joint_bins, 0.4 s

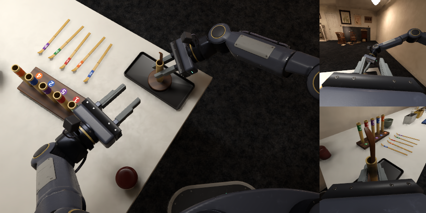R joints -13 83 22 47 27 52 81, 571 240 92, -14 87 -47, 99 16 0, 24. L joints 51 15 1 113 70 83 36, 418 322 277, 65 -76 -8, -76 -65 -4, 40. Torso joints 508. Camera 168 269 901, 33 -3 -94, -10 -100 0

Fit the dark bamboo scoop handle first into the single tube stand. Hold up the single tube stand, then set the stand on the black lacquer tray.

128 128 128 128 128 128 128 116 128 128 128 128 128 128 128 92 128
